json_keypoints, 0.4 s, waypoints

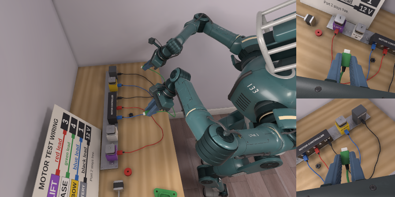R 560 -188 242, 65 -13 -75, -18 -98 1, 17. L 512 111 255, 55 22 -80, 38 -93 1, 17. Base. Camera 447 596 936, 9 -63 -77, -99 -11 -2
{"right": {"points": [481.7, -173.2, 331.6, 563.7, -170.4, 242.1, 556.9, -206.5, 242.3]}, "left": {"points": [445.1, 85.0, 351.2, 518.6, 94.1, 255.0, 504.7, 128.1, 254.6]}, "base": [0.0, 0.0, 0.000]}

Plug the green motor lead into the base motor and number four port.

{"right": {"points": [506.9, -136.8, 348.0, 585.5, -118.8, 258.6, 587.6, -138.7, 258.7]}, "left": {"points": [490.9, 77.8, 324.5, 563.2, 82.1, 228.2, 559.0, 101.7, 228.0]}, "base": [0.2, 0.0, 0.000]}
